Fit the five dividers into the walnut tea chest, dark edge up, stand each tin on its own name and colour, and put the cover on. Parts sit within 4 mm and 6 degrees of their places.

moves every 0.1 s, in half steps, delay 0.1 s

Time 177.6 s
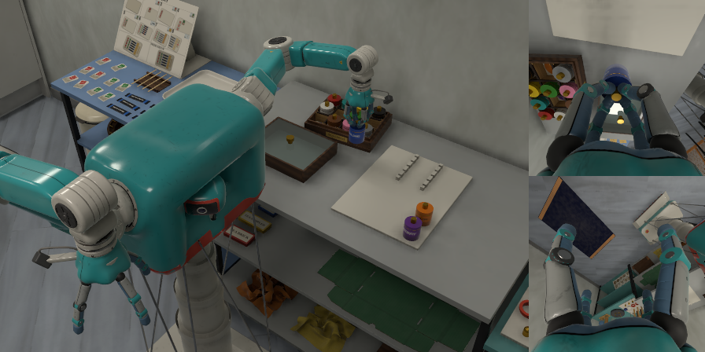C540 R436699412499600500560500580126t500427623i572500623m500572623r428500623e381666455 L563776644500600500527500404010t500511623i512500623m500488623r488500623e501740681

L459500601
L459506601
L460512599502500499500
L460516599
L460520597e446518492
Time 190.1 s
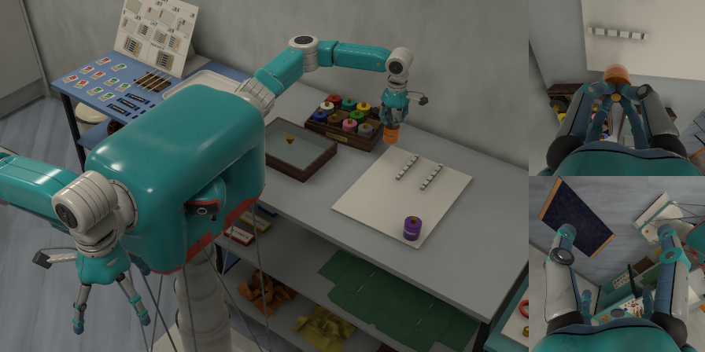C540 R436699412499600500560500580126t500427623i572500623m500572623r428500623e381665455 L593783653501600500523500403010t500510623i512500623m500487623r488500623e523736674

L479500606
L479504604
L478508600
L481512588
L486518571
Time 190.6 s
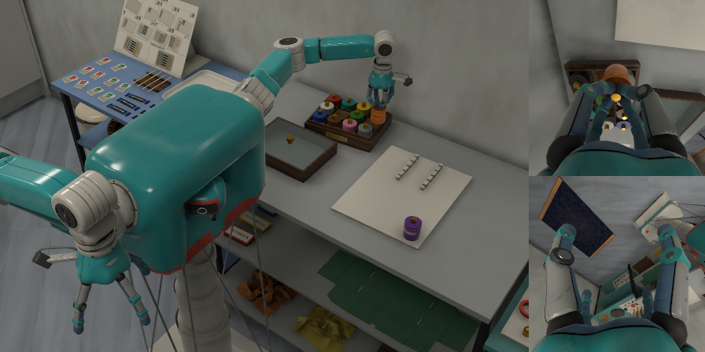C540 R436699412499600500560500580126t500427623i572500623m500572623r428500623e381665455 L587785680500600500523500403010t500510623i512500623m500487623r488500623e514738678

L491528549
L494534530
L497530512
L499522502
L501510498
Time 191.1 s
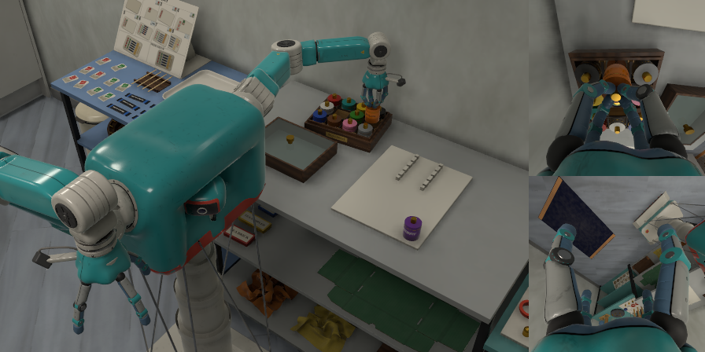C540 R436699412499600500560500580126t500427623i572500623m500572623r428500623e381665455 L585792687500600501523500403010t500510623i512500623m500487623r488500623e513740678

hold
hold
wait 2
L498500499
L498502499
L498506499502500501500
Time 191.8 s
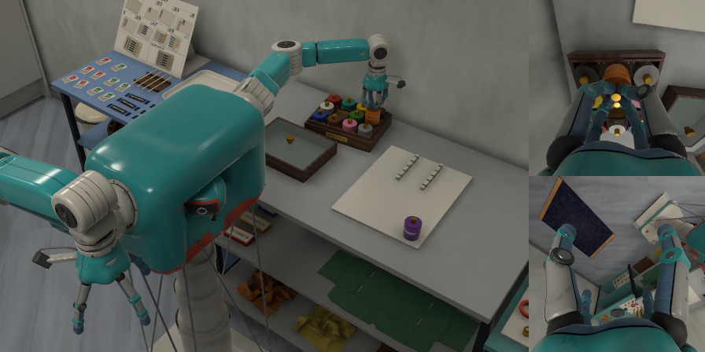C540 R436699412499600500560500580126t500427623i572500623m500572623r428500623e381665455 L585793687500600501523501403010t500510623i512500623m500487623r488500623e513741678

L500508500
L500508500
L500508500
L500508500
L500508500t500486492i482499489r518499489
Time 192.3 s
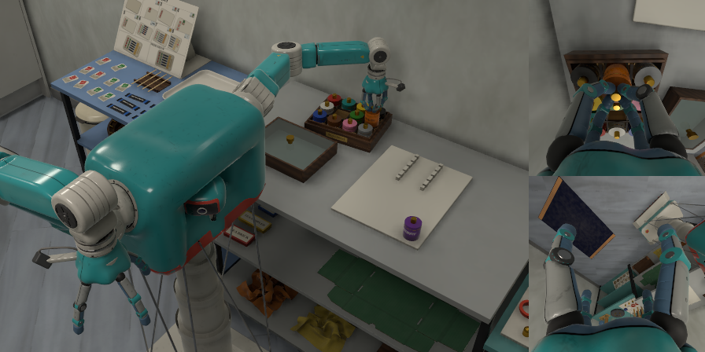C540 R436699412499600500560500580126t500427623i572500623m500572623r428500623e381665455 L585796687500600501523501403010t500510623i512500623m500487623r488500623e513742678

L500510500i482499489r518499489
L500510500i482499489r518499489
L500508500i482499489r518499489
L500508500i482499489r518499489
L500510500i482499489r518499489
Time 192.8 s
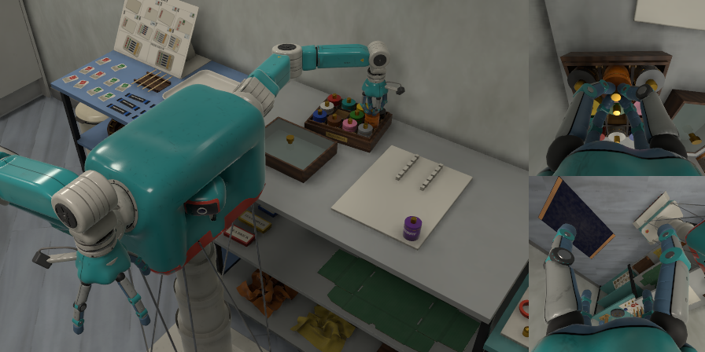C540 R436699412499600500560500580126t500427623i572500623m500572623r428500623e381665455 L585799687500600501523501403010t500510623i512500623m500487623r488500623e513743677

L500510500i482499489r518499489
L500508500i482499489r518499489
L498508499i482498489r518498489
L498510499i482498489r518498489
L500510500i482498489r518498489
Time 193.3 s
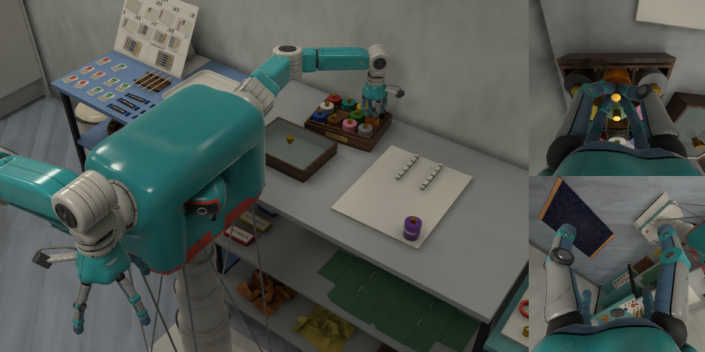C540 R436699412499600500560500580126t500427623i572500623m500572623r428500623e381665455 L585802687500600501523501403010t500510623i512500623m500487623r488500623e513745677

L500508500i482498489r518498489
L500504500i482498489r518498489
Li482498489r518498489
Li481498489r518498489
L499500502i481498489r518498489
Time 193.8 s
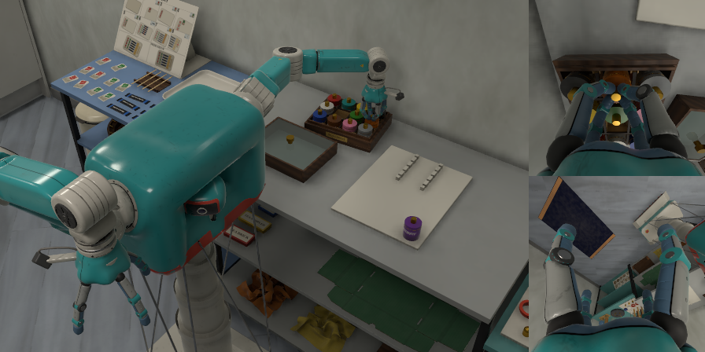C540 R436699412499600500560500580126t500427623i572500623m500572623r428500623e381665455 L585804687500600501523501403010t500510623i512500623m500487623r488500623e513745677

Lt500487493i483498490m500519489r516498491
Lt500494497i492499496m500509496r508499496
Lt500501500i501500500m500499500r499500500
L499498502t500502500i502500500m500498500r498500500
L500496500t500503500i503500500m500497500r497500500
L500490500t500503500i503500500m500496500r497500500
L499480496t500508500i507500500m500493500r493500500
L500472484t500507499i505500500m500496499r495500500
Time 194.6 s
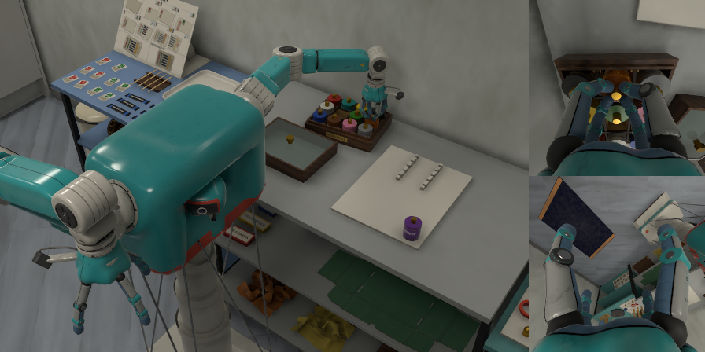C540 R436699412499600500560500580126t500427623i572500623m500572623r428500623e381665455 L585802687500600502523501403021t500516624i517500623m500482624r483500623e513744677

L502472469r496500500
L504476452500502500500m500499500
L507482434i501500500e505504497
L507486417
L508490405
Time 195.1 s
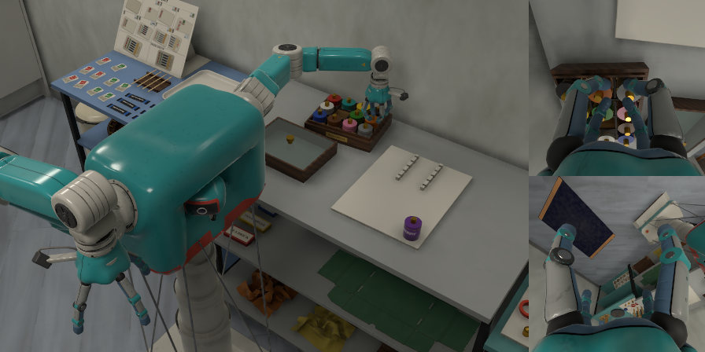C540 R436699412499600500560500580126t500427623i572500623m500572623r428500623e381665455 L586797672501600502522501403029t500521623i520500623m500479623r480500623e514744677

L509492395
L509496393499502502500
L510498391
L510498391
L508496390
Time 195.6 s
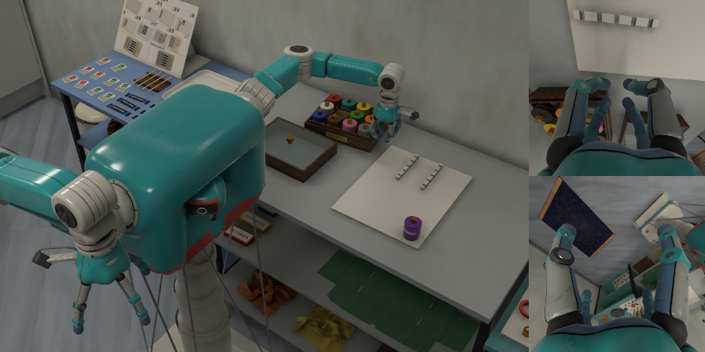C540 R436699412499600500560500580126t500427623i572500623m500572623r428500623e381665455 L589797646500600502521502402029t500521623i521500623m500479623r479500623e522743674

L508496390e554502468
L510496389498502499500e558508461
L510498389e559512455
L510498391e561514450
L509498393e558524445
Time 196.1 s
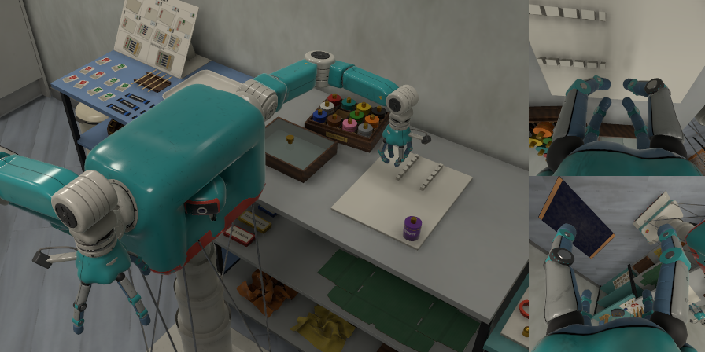C540 R436699412499600500560500580126t500427623i572500623m500572623r428500623e381665455 L593797613500600502521502402029t500521623i521500623m500479623r479500623e540744662

L510496391e558534435
L508496388498502501500e556540426
L508496390e554538419
L509496395500502500500e552518420
L507498403e544508427
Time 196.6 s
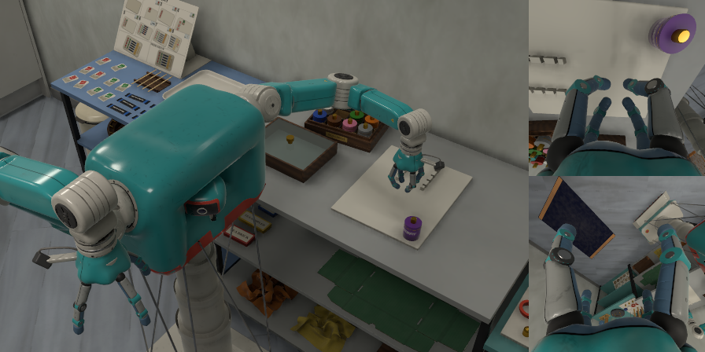C540 R436699412499600500560500580126t500427623i572500623m500572623r428500623e381665455 L595797587499600501520501402029t500521623i521500623m500479623r479500623e552752647

L507498415
L504498429e526508441
L503498439e523496452
L504500453e518492463
L502502468
